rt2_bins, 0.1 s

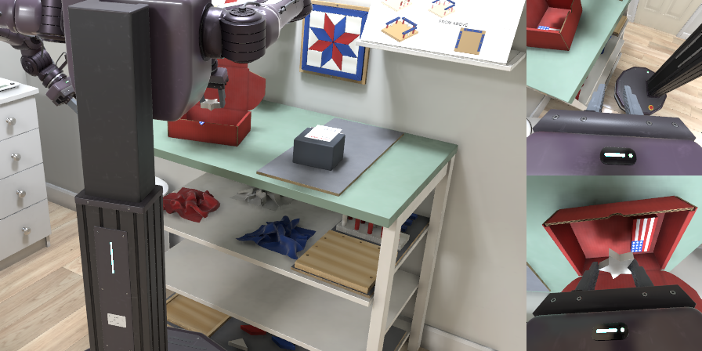R 521 -10 112, 38 -2 -93, 3 100 -1, 56. L 299 290 110, 0 -75 -67, -100 0 0, 32. Base. Camera -1248 -579 730, 88 20 -42, 24 -97 4

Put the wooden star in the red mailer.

0 128 127 113 129 128 129 149 128 128 128 128 128 128 180 128 128 128
